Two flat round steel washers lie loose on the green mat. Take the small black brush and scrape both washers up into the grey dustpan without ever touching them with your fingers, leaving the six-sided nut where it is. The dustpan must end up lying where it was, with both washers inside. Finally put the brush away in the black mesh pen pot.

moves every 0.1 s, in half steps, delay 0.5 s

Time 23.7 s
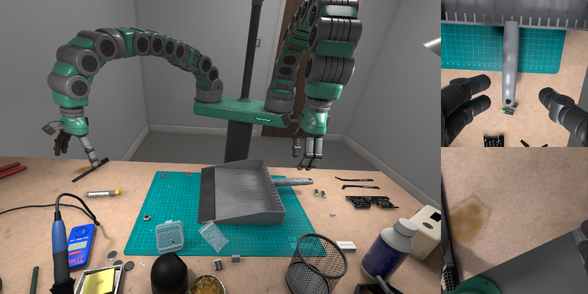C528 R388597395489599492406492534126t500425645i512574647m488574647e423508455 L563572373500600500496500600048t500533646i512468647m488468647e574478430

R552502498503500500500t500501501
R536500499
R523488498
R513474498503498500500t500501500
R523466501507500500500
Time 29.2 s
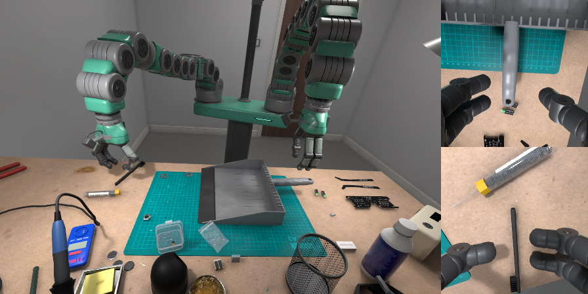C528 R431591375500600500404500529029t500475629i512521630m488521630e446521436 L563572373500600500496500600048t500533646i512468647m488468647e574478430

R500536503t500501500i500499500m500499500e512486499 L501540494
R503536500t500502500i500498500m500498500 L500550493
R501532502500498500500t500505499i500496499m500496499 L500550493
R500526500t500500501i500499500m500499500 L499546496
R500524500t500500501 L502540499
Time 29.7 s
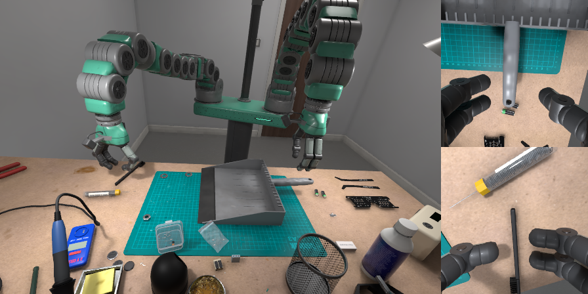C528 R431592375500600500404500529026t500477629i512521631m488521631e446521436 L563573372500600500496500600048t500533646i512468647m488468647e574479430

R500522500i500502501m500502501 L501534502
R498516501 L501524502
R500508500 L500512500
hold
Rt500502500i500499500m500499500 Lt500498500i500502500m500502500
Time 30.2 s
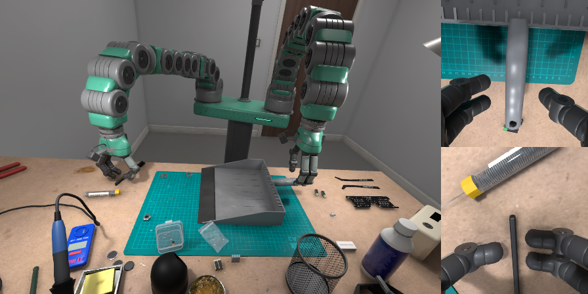C528 R431601376500600500404500528019t500481629i512517630m488517630e447521435 L563584371500600500496500600048t500533646i512468647m488468647e573486426

Rt500505500i500495500m500495500 Lt500495500i500505500m500505500
Lt500495500i500505500m500505500
Rt500504500i500495500m500495500 Lt500495500i500505500m500505500
Ri500496500m500496500 Lt500495500i500505500m500505500
Rt500502501i500496501m500496501 Lt500495500i500505500m500505500
Rt500503501i500496501m500496501 Lt500495500i500505500m500505500
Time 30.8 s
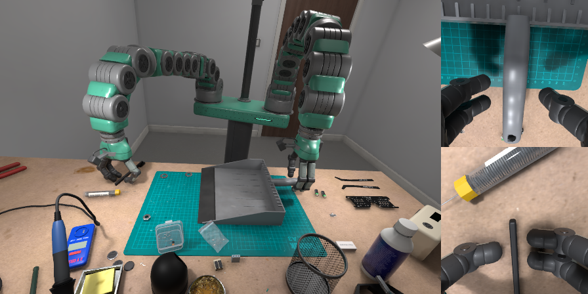C528 R431604376500600500404500528021t500481629i512519630m488519630e447522435 L563589371500600500496500600048t500533646i512468647m488468647e573489425

Rt500503500i500496500m500496500 Lt500495500i500505500m500505500
Rt500504500i500495500m500495500 Lt500495500i500505500m500505500
Rt500499500i500495500m500495500 Lt500495500i500505500m500505500
Rt500501499i500499499m500499499 Lt500495500i500505500m500505500
Rt500508495i500495496m500495496 Lt500497500i500506500m500506500
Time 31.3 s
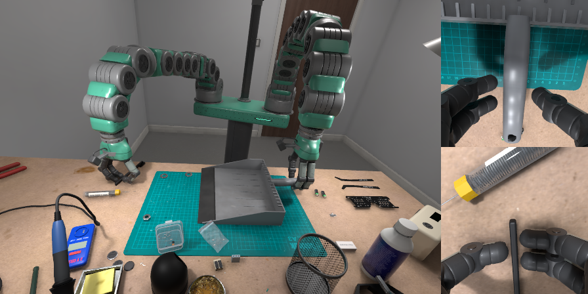C528 R431604376500600500404500528009t500486629i512512630m488512630e447522435 L563589371500600500496500600032t500525646i512476647m488476647e573489425

Rt500515490i500491493m500491493 Lt500491496i500507497m500507497
R500502500t500516489i500488493m500488493 Lt500480491i500515494m500515494
Rm500487493 Lt500471484i500522490m500522490
Rt500515490i500487493
Lt500471485i500523490m500523490
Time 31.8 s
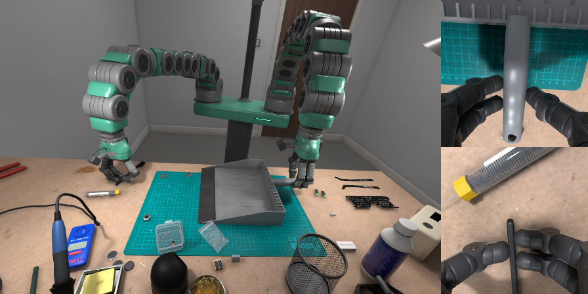C528 R431604376500600500404500528003t500487629i512508631m488508631e447522435 L563589371500600500496500600020t500519646i512482647m488482647e573489425

Lt500472485
hold
R500500500
R500488500
R500472500
R504462502498506501500
R511460505500512503500
R528462509501528504500
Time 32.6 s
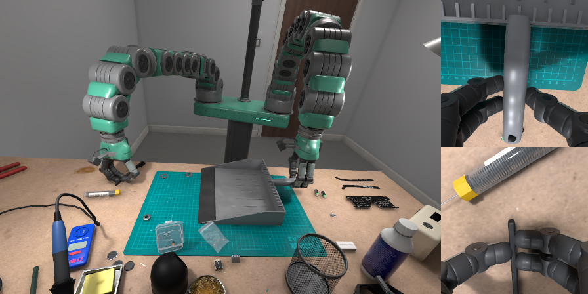C528 R431604376500600500404500528001t500490629i512507630m488508630e447522435 L563589371500600500496500600016t500517645i512484647m488484647e573489425

R547468518502544506500
R560476524501556509500
R565488523498562511500
R563508524498560511500
R558520523497556509500
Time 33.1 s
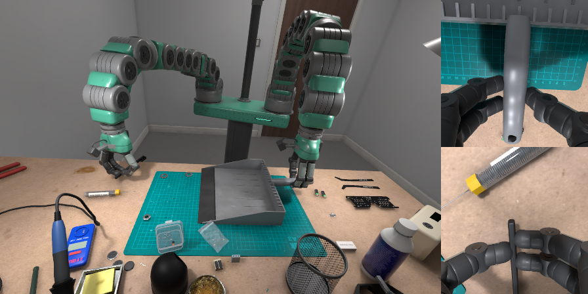C528 R432598376500600500405500531001t500490629i512507630m488507630e449516436 L563589371500600500496500600016t500517645i512484647m488484647e573489425

R546524517497544507500
R531518510499530506500
R516512509500516503500
R505506504
hold
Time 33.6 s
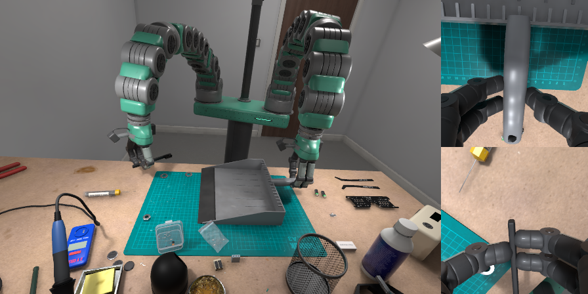C528 R447593382491600501432493573001t500490629i512507630m488507630e464502440 L563589371500600500496500600016t500517645i512484647m488484647e573489425

R500500497
hold
hold
hold
R502498499
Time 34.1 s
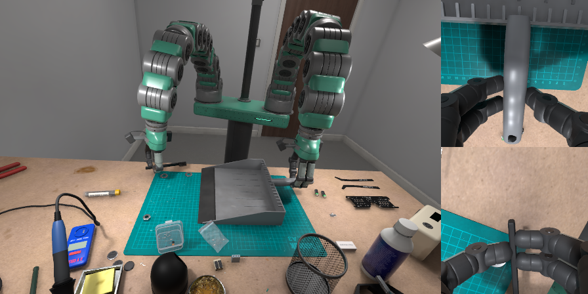C528 R454597385487599502453492588001t500490629i512507630m488507630e471501440 L563589371500600500496500600016t500517645i512484647m488484647e573489425

hold
hold
hold
R504500495500492500500
R510500490500484500500
R516502484500476500500
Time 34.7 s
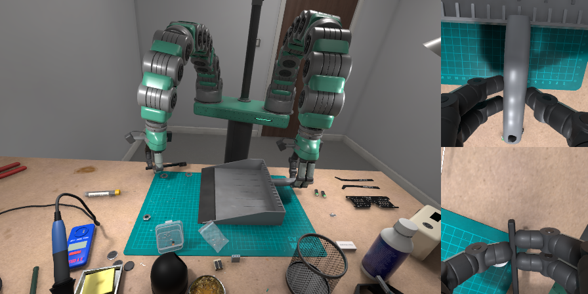C528 R454597385487599502452492588001t500490629i512507630m488507630e471501440 L563589371500600500496500600016t500517645i512484647m488484647e573489425

R520502479500470500500
R520502476500466500500
R520500476500466500500
R522500475500464500500
R522502475500464500500
R520504476500466500500
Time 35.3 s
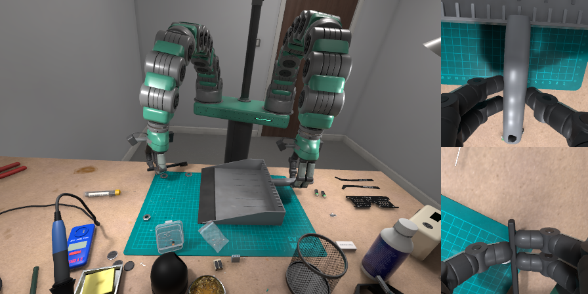C528 R456597383487599501445492583001t500490629i512507630m488507630e473502440 L563589371500600500496500600016t500517645i512484647m488484647e573489425

R521504478500466500500
R521502478500466500500
R522500475499466498500
R521500473499464498500
R522502475500464500500
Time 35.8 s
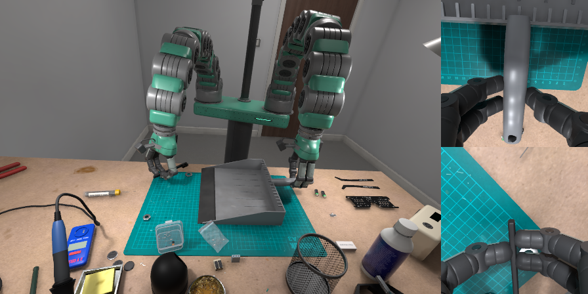C528 R461597376487599497422492562001t500490629i512507630m488507630e476506437 L563589371500600500496500600016t500517645i512484647m488484647e573488425

R520504476500466500500
R520502476500466500500
R520502479500468500500e496532491
R518502480499472498500
R511508485499482498500
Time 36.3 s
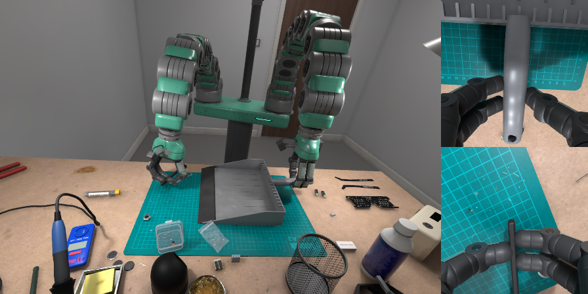C528 R468597369490599493405492531001t500490629i512507630m488507630e477510435 L563589371500600500496500600016t500517645i512484647m488484647e573488425

R510516493500490500500
R516512499
R523506501
R530500501
R533500502
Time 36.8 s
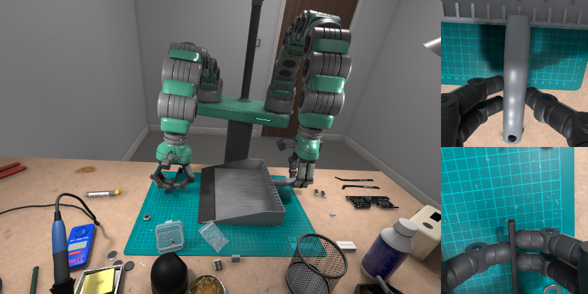C528 R473598363492599491400492501001t500490629i512507630m488507630e477518432 L563589371500600500496500600016t500517645i512484647m488484647e573489425

R524500500
hold
hold
hold
R510500500
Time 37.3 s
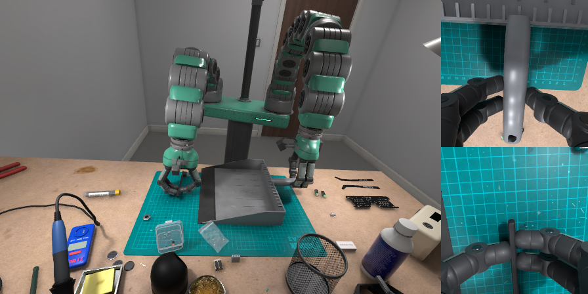C528 R477601362492599490400492496001t500490629i512507630m488507630e480520431 L563589371500600500496500600016t500517645i512484647m488484647e573489425

R521500502
R521494502
R513486501
R514484500
R517484500
R520486501
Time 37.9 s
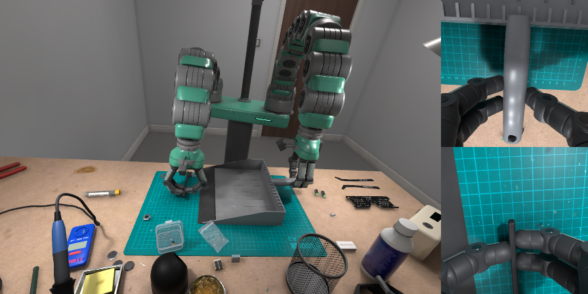C528 R481601362492599490400492497001t500490629i512507630m488507630e483520431 L563589371500600500496500600016t500517645i512484647m488484647e573489425

R520490501
R521494502
R521498502
R520498501 Lt500473486i500523489m500523489
R514498500
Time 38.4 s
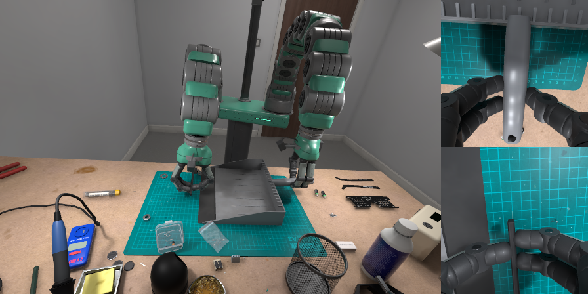C528 R486598363492599490400492496001t500490629i512507630m488508630e486518432 L563589371500600500496500600016t500517645i512484647m488484647e573489425

R497496500
R478496500
R463502499
R457508498
R464514498
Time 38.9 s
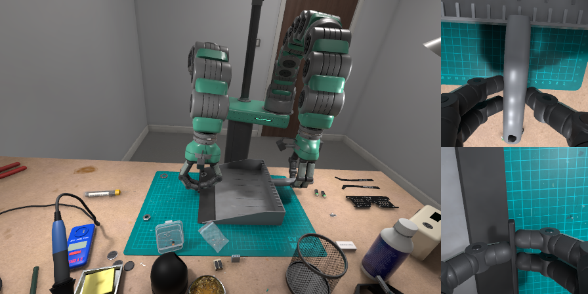C528 R492596363492599490400492497001t500490629i512507630m488507630e490517432 L563589371500600500496500600016t500517645i512484646m488484646e573489425

R476514500
R488510501
hold
hold
hold
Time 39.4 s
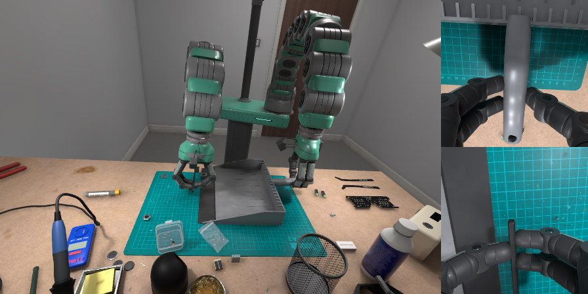C528 R486596363492599490400492497001t500490629i512507630m488507630e486517432 L563589371500600500496500600016t500517645i512484646m488484646e573489425

R514504500
R526510502497500500500
R528512502
R526512502t500515490i500487491m500487492
R533504502
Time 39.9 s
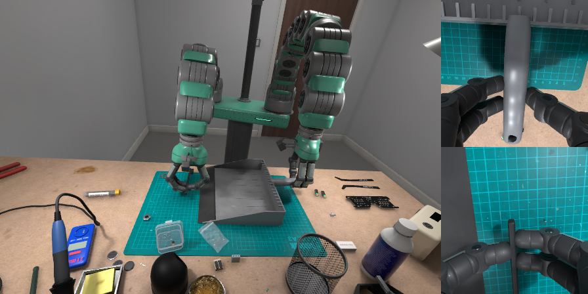C528 R483598363492599490400492497001t500490629i512507630m488507630e484518432 L563589371500600500496500600016t500517645i512484646m488484646e573489425

R540496501
R546492502
R548494503
R550500502e529512499
R550504502e529518499
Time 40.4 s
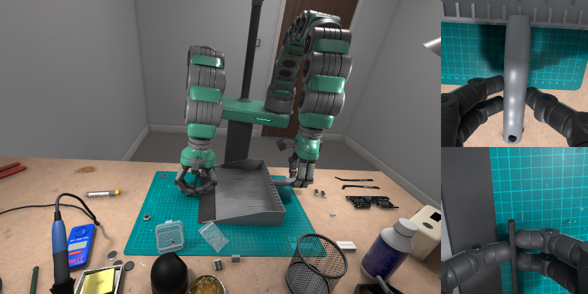C528 R489600363493599489400492497001t500490629i512507630m488507630e488518432 L563589371500600500496500600016t500517645i512484646m488484646e573489425

R550504502
R549496500
R530480501
R504466499
R469466497
